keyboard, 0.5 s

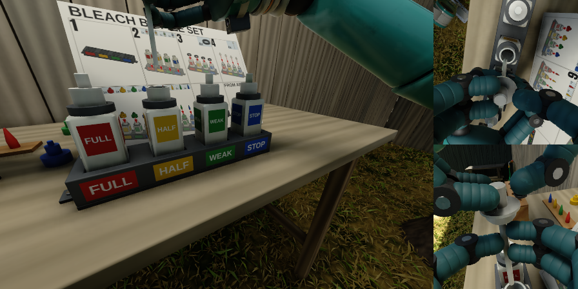R -83 -75 218, -90 21 -39, -39 6 92, 1, tips 0 -10 129, 12 8 130, -12 9 131. L -80 -115 223, 2 100 -3, -63 4 77, 10, tips 0 14 129, 12 -13 131, -12 -13 130. Base. Head 0 25. Camera 147, 0 42 91, 100 0 0

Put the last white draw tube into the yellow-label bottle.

R> x1 L> f1 x10 thumb 0 -6 -3 index 0 5 -2 middle 0 6 -2
